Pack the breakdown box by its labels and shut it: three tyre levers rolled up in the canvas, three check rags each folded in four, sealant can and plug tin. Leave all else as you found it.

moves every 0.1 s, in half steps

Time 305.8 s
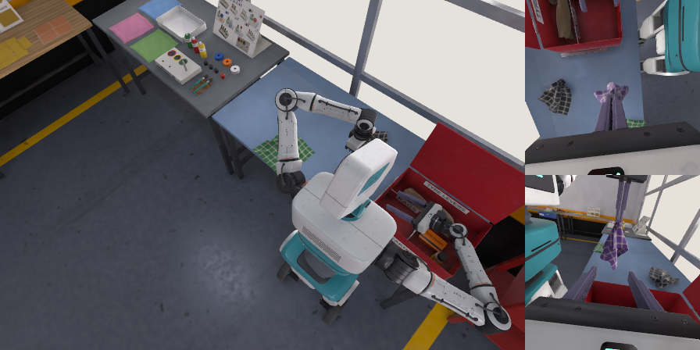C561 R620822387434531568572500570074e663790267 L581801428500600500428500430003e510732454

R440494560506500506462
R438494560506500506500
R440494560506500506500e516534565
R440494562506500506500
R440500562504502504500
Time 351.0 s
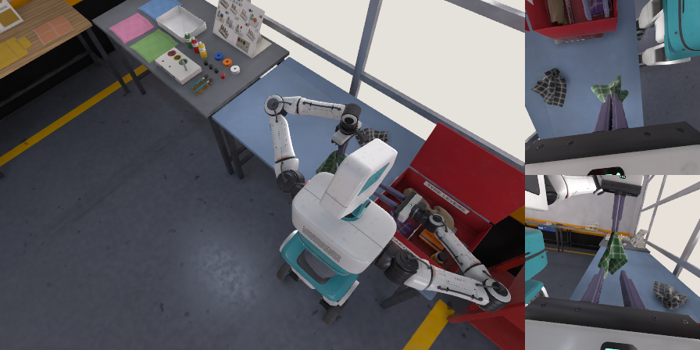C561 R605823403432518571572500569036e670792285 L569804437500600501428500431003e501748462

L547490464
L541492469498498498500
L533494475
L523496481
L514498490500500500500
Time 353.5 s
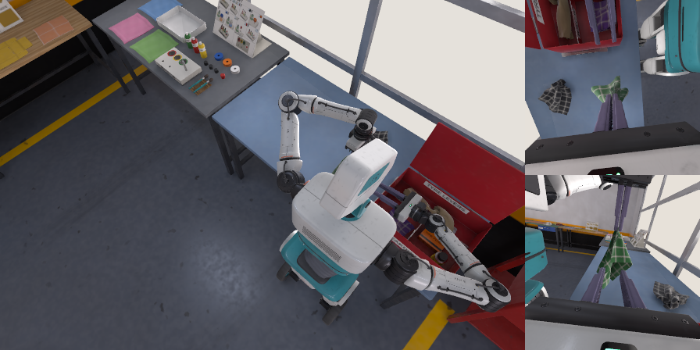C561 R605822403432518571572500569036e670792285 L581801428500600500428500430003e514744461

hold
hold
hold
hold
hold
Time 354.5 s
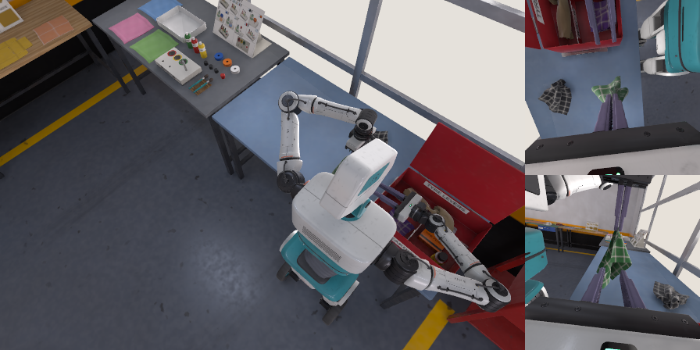C561 R605823403432518571572500569036e670792285 L581801428500600500428500430003e514744461

hold
hold
hold
hold
hold
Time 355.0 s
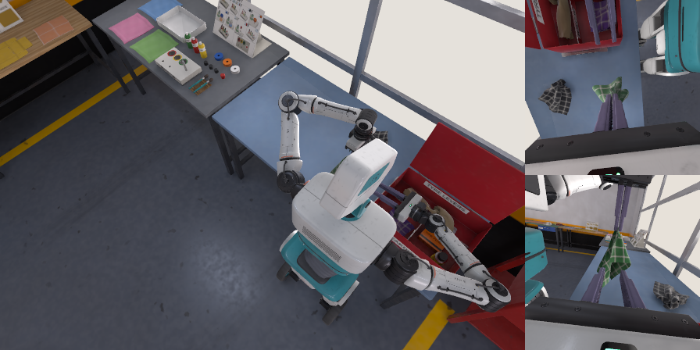C561 R605823403432518571572500569036e670792285 L581801428500600500428500430003e514744461

hold
hold
hold
hold
hold
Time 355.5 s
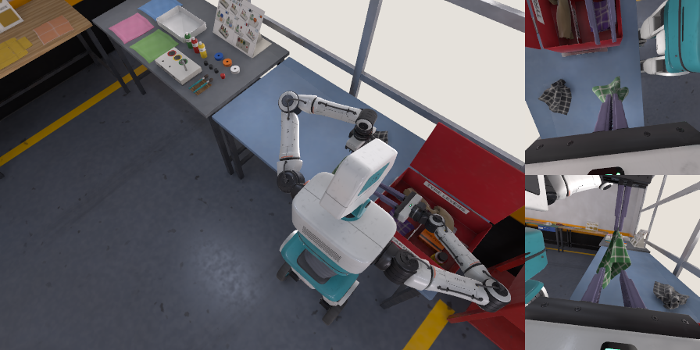C561 R605822403432518571572500569036e670792285 L581801428500600500428500430003e514744461

hold
hold
hold
hold
hold
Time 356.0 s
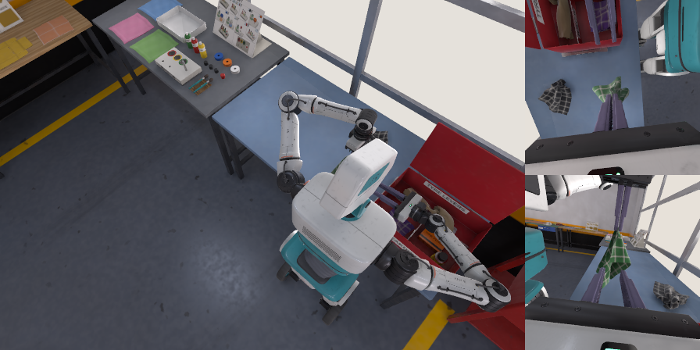C561 R605822403432518571572500569036e670792285 L581801428500600500428500430003e514744461

hold
hold
hold
hold
hold
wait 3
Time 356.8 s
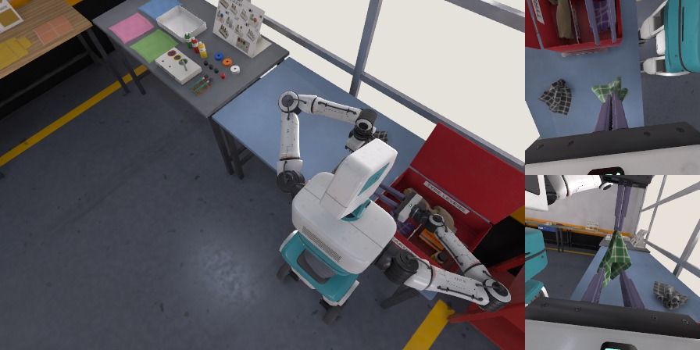C561 R605823403432518571572500569036e670792285 L581801428500600500428500430003e514744461

L500500500500494500500
L500500500500486500500
L500500500500480500500e496490496
L500500500500476500500
L500500500500474500500
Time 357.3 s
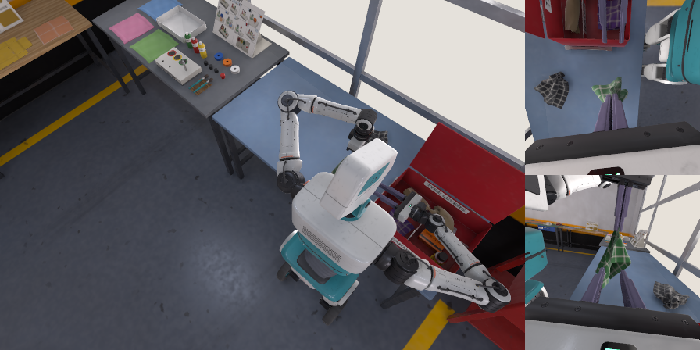C561 R605822403432518571572500569036e670792285 L581801428500600500441500419003e513743460

L500500500500474500500
L500500500500474500500
L500500500500474500500
L500500500500474500500
L500500500500474500500
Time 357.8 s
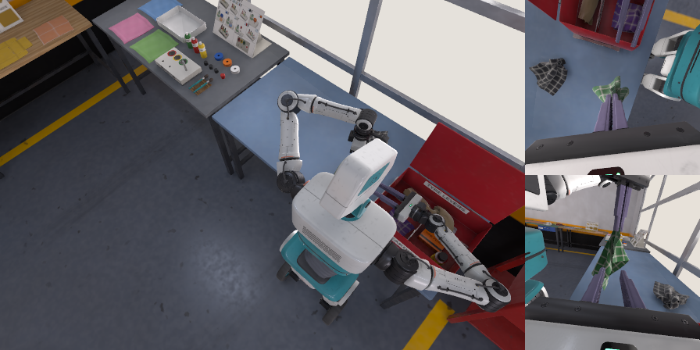C561 R605823403432518571572500569036e670792285 L581801428500600500463500407003e513742459

L500500500500474500500
L500498500500476500500e496488494
L500498500500476500500
L500500500500474500500
L500500500500476500500
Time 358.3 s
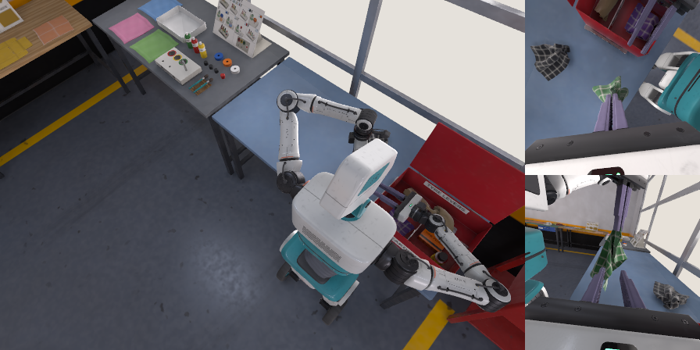C561 R605822403432518571572500570036e670792285 L581801428500600500487500401003e512739458

L500500500500478500500
L500500500500482500500
L500500500500488500500
L500500500500494500500
hold
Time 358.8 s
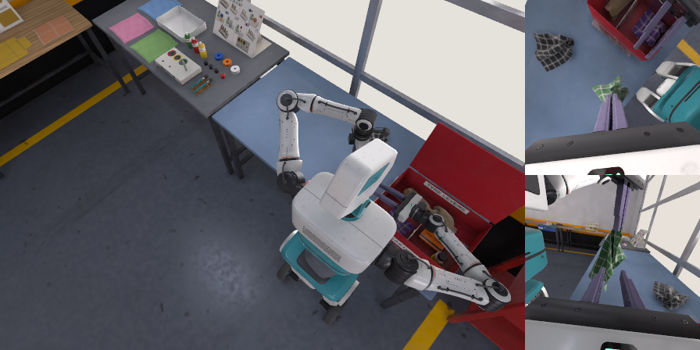C561 R605823403432518571572500570036e670792285 L581801428500600500499500400003e512739458

hold
hold
hold
hold
hold
hold
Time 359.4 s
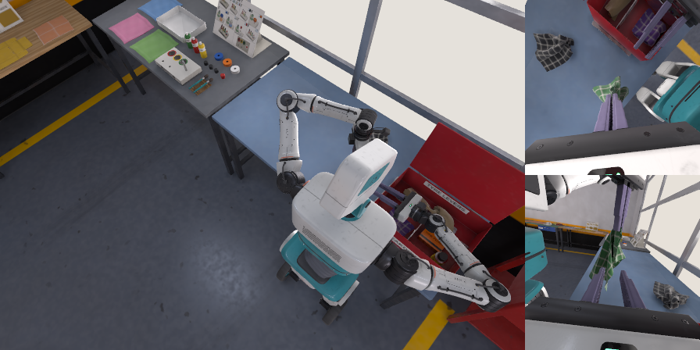C561 R605822403432518571572500569036e670792285 L581801428500600500499500400003e512739458

hold
hold
hold
hold
hold
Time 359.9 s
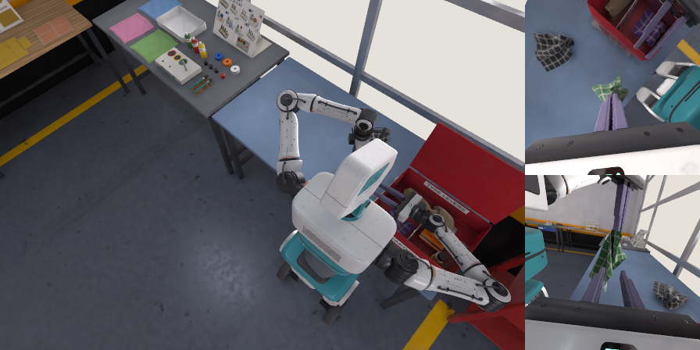C561 R605823403432518571572500569036e670792285 L581801428500600500499500400003e512739458

hold
hold
hold
hold
hold
hold
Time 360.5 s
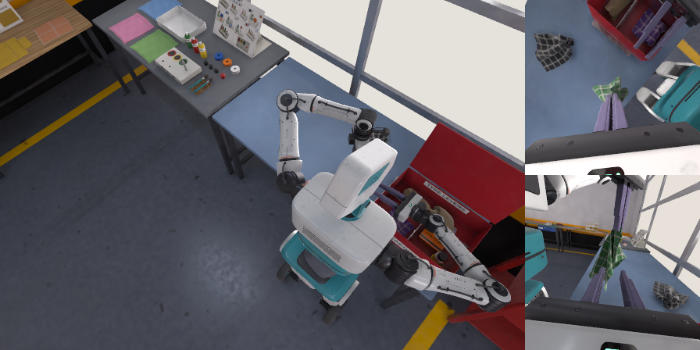C561 R605822403432518571572500569036e670792285 L581801428500600500499500400003e512739458

hold
hold
hold
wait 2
R490500510502498500492
R481500525504498502500e505512534
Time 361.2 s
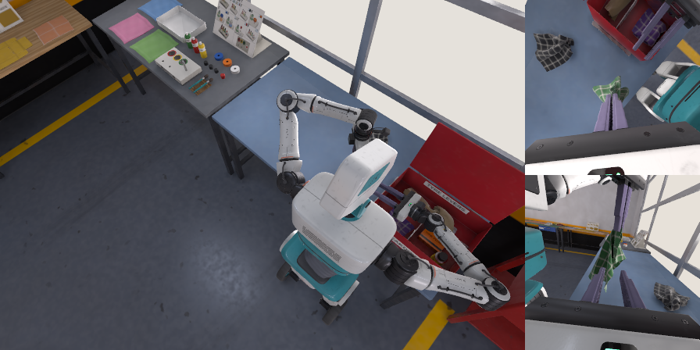C561 R604822403431517570571500570036e671792286 L581801428500600500499500400003e512739458

R471500537504500504500
R463500545504502504500
R462500547504502506500
R462500547504500506500
R462500547504500504500
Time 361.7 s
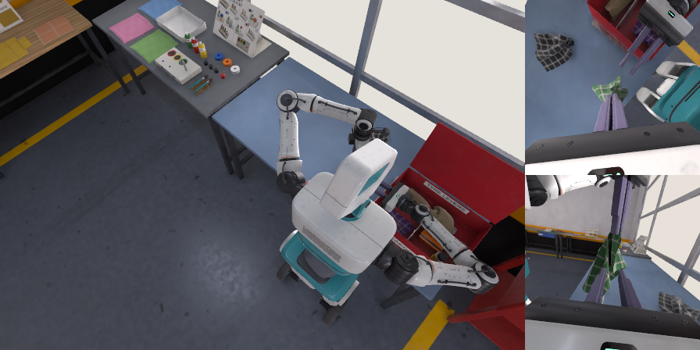C561 R594823417430510571571500570028e671800300 L581801428500600500499500400003e512739458

R463502545504502504500
R471500537504502504500
R481500525
R490500512
hold
